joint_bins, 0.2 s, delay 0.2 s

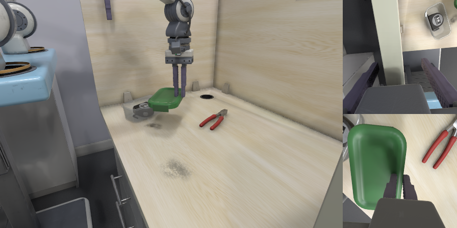R joints -7 40 104 -1 36 -44, 716 -135 125, 0 -1 -100, 78 -63 1, 11. L joints 4 -4 117 0 68 -4, 574 204 363, 0 0 -100, 0 -100 0, 80. Torso joints 705. Camera 419 -706 340, 38 83 -41, 90 -43 -2

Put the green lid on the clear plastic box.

126 128 129 127 127 149 1 128 128 128 128 128 128 255 128
